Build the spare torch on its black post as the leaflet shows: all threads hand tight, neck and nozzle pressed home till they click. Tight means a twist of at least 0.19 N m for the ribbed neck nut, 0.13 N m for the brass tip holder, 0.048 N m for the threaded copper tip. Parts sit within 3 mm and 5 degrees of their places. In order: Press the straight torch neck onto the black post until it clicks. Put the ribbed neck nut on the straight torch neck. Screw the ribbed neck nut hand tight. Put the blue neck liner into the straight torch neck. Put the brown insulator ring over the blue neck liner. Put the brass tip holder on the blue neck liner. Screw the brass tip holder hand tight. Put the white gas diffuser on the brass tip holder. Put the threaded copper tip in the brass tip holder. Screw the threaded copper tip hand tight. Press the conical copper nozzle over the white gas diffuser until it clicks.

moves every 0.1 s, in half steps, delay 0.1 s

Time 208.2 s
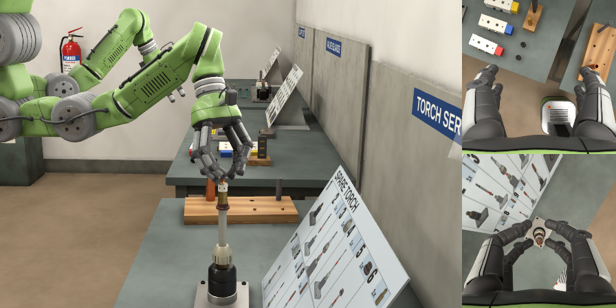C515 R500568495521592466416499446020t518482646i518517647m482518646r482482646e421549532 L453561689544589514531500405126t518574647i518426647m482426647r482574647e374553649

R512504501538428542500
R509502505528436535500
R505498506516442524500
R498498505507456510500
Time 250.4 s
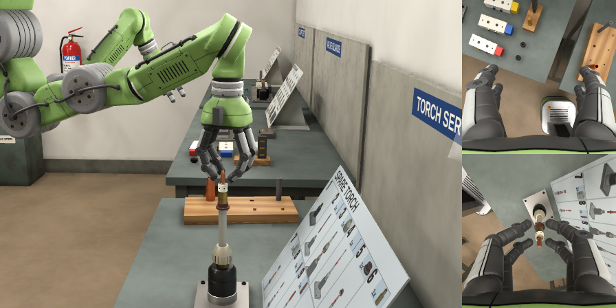C515 R499571502499600500594500466022t518481646i518519646m482519646r482481646e430533525 L453561688544589514531500405126t518574647i518426647m482426647r482574647e374554649

R485498501500424500500
R487498500500432500500e494500501
R491500500500450500500
R494498501500468500500
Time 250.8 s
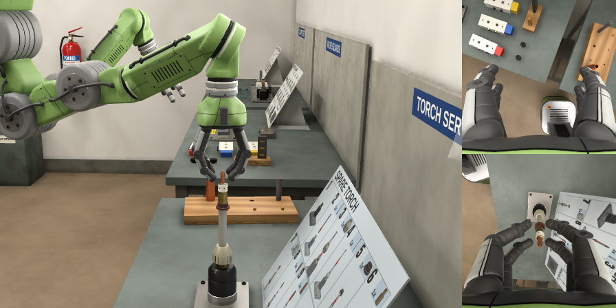C515 R497571502500600500599500515022t518481646i518519646m482519646r482481646e428532526 L453561688544589514531500405126t518574647i518426647m482426647r482574647e374554649

hold
R496500500500496500500
hold
hold
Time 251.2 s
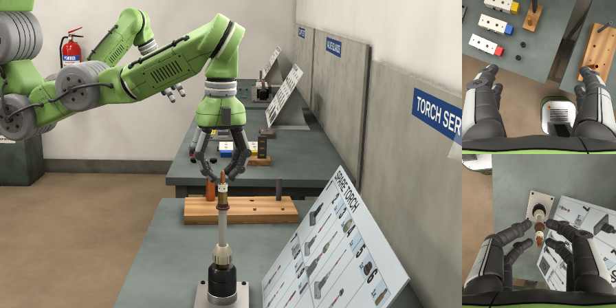C515 R496571502500600500597500525022t518481646i518519646m482519646r482481646e427532526 L453561688544589514531500405126t518574647i518426647m482426647r482574647e374554649

R498498501t500502500i500498500m500498500r500502500
R501498502500502500500t500505500i500495500m500495500r500505500
R501498502500504500500
R498498501500504500500t500505500i500495500m500495500r500505500
R496496502500504500500t500505500i500495500m500495500r500505500
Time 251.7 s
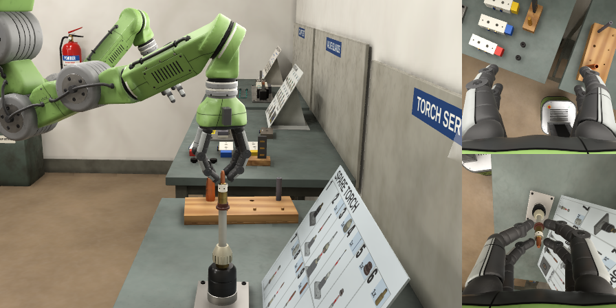C515 R497571502500600500597500523013t518486646i518515646m482515646r482485646e427533526 L453561688544589514531500405126t518574647i518426647m482426647r482574647e374554649

R496496502500504500500t500505500i500495500m500495500r500505500
R498498501t500505500i500495500m500495500r500505500
R498500501500504500500t500505500i500495500m500499500r500501500
Rt500505500i500495500r500500499
